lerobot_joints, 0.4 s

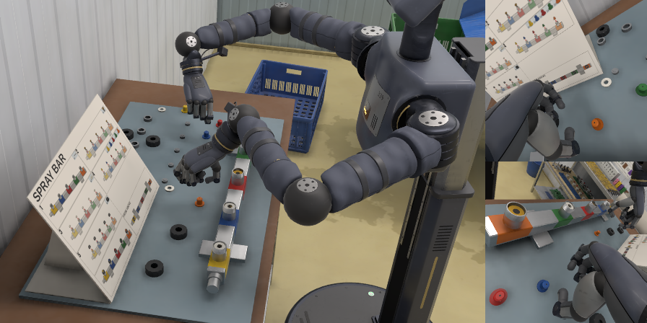R joints 83 57 -91 79 125 -79 -87, 518 -289 75, 0 1 -100, -24 97 1, 20, tips 17 23 107, 17 71 108, 6 43 74, -10 41 65, -22 39 58. L joints 80 27 -85 105 45 -85 79, 558 47 92, -1 0 -100, -100 -1 1, 21, tips 17 -22 107, 17 -71 108, 7 -44 74, -10 -41 65, -21 -40 59. Torso joints 690. Camera 665 1330 1063, -14 -81 -57, -99 13 5
{"right_j1.pos": 83.3, "right_j2.pos": 56.7, "right_j3.pos": -90.6, "right_j4.pos": 79.5, "right_j5.pos": 125.1, "right_j6.pos": -79.2, "right_j7.pos": -86.9, "right_grip.pos": 21, "right_thumb_x.pos": 16.9, "right_thumb_y.pos": 22.6, "right_thumb_z.pos": 106.5, "right_index_x.pos": 16.8, "right_index_y.pos": 71.4, "right_index_z.pos": 108.1, "right_middle_x.pos": 6.0, "right_middle_y.pos": 43.2, "right_middle_z.pos": 73.7, "right_ring_x.pos": -9.9, "right_ring_y.pos": 41.4, "right_ring_z.pos": 64.7, "right_little_x.pos": -21.6, "right_little_y.pos": 39.0, "right_little_z.pos": 58.4, "left_j1.pos": 79.8, "left_j2.pos": 27.4, "left_j3.pos": -85.4, "left_j4.pos": 105.4, "left_j5.pos": 45.3, "left_j6.pos": -84.6, "left_j7.pos": 79.2, "left_grip.pos": 22, "left_thumb_x.pos": 17.0, "left_thumb_y.pos": -22.0, "left_thumb_z.pos": 107.0, "left_index_x.pos": 16.8, "left_index_y.pos": -71.3, "left_index_z.pos": 108.0, "left_middle_x.pos": 6.6, "left_middle_y.pos": -44.0, "left_middle_z.pos": 73.6, "left_ring_x.pos": -9.9, "left_ring_y.pos": -40.5, "left_ring_z.pos": 65.4, "left_little_x.pos": -21.4, "left_little_y.pos": -39.5, "left_little_z.pos": 59.1, "t1.pos": 689.9}

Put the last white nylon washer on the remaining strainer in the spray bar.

{"right_j1.pos": 80.7, "right_j2.pos": 56.3, "right_j3.pos": -90.1, "right_j4.pos": 62.5, "right_j5.pos": 126.7, "right_j6.pos": -74.3, "right_j7.pos": -84.8, "right_grip.pos": 21, "right_thumb_x.pos": 17.0, "right_thumb_y.pos": 22.7, "right_thumb_z.pos": 107.0, "right_index_x.pos": 16.8, "right_index_y.pos": 71.4, "right_index_z.pos": 108.0, "right_middle_x.pos": 6.0, "right_middle_y.pos": 43.8, "right_middle_z.pos": 73.2, "right_ring_x.pos": -9.9, "right_ring_y.pos": 40.4, "right_ring_z.pos": 65.7, "right_little_x.pos": -20.8, "right_little_y.pos": 39.3, "right_little_z.pos": 59.4, "left_j1.pos": 76.7, "left_j2.pos": 10.0, "left_j3.pos": -85.9, "left_j4.pos": 84.9, "left_j5.pos": 40.1, "left_j6.pos": -95.6, "left_j7.pos": 96.7, "left_grip.pos": 21, "left_thumb_x.pos": 16.9, "left_thumb_y.pos": -22.1, "left_thumb_z.pos": 107.0, "left_index_x.pos": 17.1, "left_index_y.pos": -71.6, "left_index_z.pos": 107.9, "left_middle_x.pos": 6.6, "left_middle_y.pos": -44.0, "left_middle_z.pos": 74.6, "left_ring_x.pos": -9.9, "left_ring_y.pos": -40.5, "left_ring_z.pos": 64.8, "left_little_x.pos": -21.0, "left_little_y.pos": -39.6, "left_little_z.pos": 59.4, "t1.pos": 690.8}
